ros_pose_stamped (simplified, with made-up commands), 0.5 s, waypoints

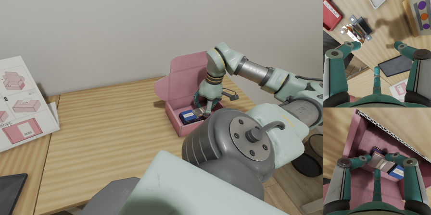R 135 -571 848, 0 0 -100, 63 78 0, 39, tips 0 -24 145, 25 15 146, -25 15 146. L 431 254 940, 0 -1 -100, 77 64 0, 86, tips 0 51 147, 43 -25 147, -44 -26 147. Base. Head -60 46. Camera 63 -71 1343, 35 -60 -72, -87 -50 0
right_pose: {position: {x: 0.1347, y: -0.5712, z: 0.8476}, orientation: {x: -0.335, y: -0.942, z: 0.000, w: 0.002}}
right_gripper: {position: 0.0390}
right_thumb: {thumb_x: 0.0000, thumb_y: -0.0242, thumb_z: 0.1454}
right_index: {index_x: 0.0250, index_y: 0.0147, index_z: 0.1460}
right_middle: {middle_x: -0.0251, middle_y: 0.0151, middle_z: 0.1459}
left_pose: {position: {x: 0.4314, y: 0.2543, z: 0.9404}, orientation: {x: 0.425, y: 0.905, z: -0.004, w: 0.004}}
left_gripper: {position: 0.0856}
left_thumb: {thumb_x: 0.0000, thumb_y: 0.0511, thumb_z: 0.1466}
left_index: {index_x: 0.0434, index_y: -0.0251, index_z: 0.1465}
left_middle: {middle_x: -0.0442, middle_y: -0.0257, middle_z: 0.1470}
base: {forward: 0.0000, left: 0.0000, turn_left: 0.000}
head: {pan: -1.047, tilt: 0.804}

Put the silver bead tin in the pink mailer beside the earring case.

right_pose: {position: {x: 0.1344, y: -0.5717, z: 0.8390}, orientation: {x: -0.335, y: -0.942, z: 0.000, w: 0.001}}
right_gripper: {position: 0.0248}
right_thumb: {thumb_x: 0.0000, thumb_y: -0.0233, thumb_z: 0.1454}
right_index: {index_x: 0.0201, index_y: 0.0136, index_z: 0.1450}
right_middle: {middle_x: -0.0201, middle_y: 0.0141, middle_z: 0.1449}
left_pose: {position: {x: 0.4316, y: 0.2544, z: 0.9405}, orientation: {x: 0.425, y: 0.905, z: -0.004, w: 0.004}}
left_gripper: {position: 0.0858}
left_index: {index_x: 0.0429, index_y: -0.0253, index_z: 0.1465}
left_middle: {middle_x: -0.0440, middle_y: -0.0255, middle_z: 0.1470}
